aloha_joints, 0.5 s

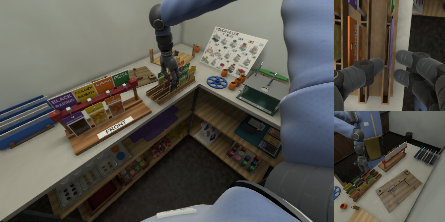R joints 121 32 -131 101 -70 12 -53, 810 -284 135, 8 -18 -98, -90 -44 1, 14, tips 0 -19 176, 15 18 178, -15 17 178. Torso joints 639. Base. Camera 133 -31 634, 64 -21 -74, -32 -95 0
[2.114, 0.552, -2.286, 1.769, -1.218, 0.213, -0.926, 0.09, 0.000, -0.019, 0.176, 0.015, 0.018, 0.178, -0.015, 0.017, 0.178, 0.639, 0.000, 0.000, 0.000]

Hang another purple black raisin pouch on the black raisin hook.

[2.115, 0.554, -2.285, 1.775, -1.217, 0.206, -0.921, 0.05, 0.000, -0.015, 0.176, 0.015, 0.014, 0.178, -0.015, 0.013, 0.178, 0.639, 0.000, 0.000, 0.000]
